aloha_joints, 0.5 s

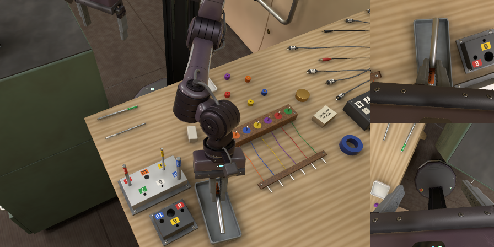R joints 146 0 -131 117 -31 35 -156, 376 7 214, 0 0 -100, 0 -100 0, 110. L joints 31 2 20 75 59 -73 -48, 597 454 48, 34 22 -91, 54 -84 0, 11. Torso joints 781. Camera 916 528 784, -52 -26 -81, -46 89 1
[0.548, 0.028, 0.342, 1.309, 1.031, -1.283, -0.832, 0.10, 2.554, -0.003, -2.294, 2.035, -0.535, 0.616, -2.715, 1.00, 0.781]

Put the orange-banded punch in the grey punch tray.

[0.538, -0.026, 0.428, 1.281, 0.927, -1.191, -0.796, 0.00, 2.554, -0.003, -2.294, 2.035, -0.535, 0.616, -2.715, 1.00, 0.781]
